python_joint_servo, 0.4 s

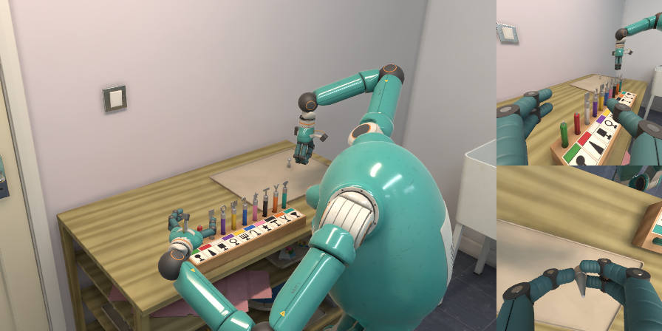R joints 73 122 -66 132 107 -72 -50, 288 -420 142, -2 0 -100, 19 98 0, 6, tips 0 -13 129, 12 9 130, -12 12 131. L joints 29 50 -6 104 -51 58 -163, 469 150 186, 19 -98 -5, -98 -19 -7, 80, tips 0 49 145, 12 -48 147, -12 -48 147. Torso joints 454. Base. Camera -72 1271 977, 29 -85 -45, -94 -34 3
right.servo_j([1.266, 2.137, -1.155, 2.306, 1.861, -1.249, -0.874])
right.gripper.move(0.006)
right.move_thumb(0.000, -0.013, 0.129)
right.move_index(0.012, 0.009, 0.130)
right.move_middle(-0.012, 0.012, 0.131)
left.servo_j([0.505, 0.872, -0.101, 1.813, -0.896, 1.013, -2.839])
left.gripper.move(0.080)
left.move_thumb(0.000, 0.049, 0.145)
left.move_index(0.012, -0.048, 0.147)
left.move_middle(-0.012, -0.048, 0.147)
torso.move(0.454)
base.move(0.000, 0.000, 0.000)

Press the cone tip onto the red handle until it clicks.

right.servo_j([1.391, 1.719, -1.005, 2.317, 1.816, -1.497, -0.743])
right.gripper.move(0.000)
right.move_thumb(0.000, -0.011, 0.128)
right.move_index(0.012, 0.007, 0.129)
right.move_middle(-0.012, 0.007, 0.129)
left.servo_j([0.502, 0.867, -0.105, 1.805, -0.896, 1.017, -2.845])
torso.move(0.456)
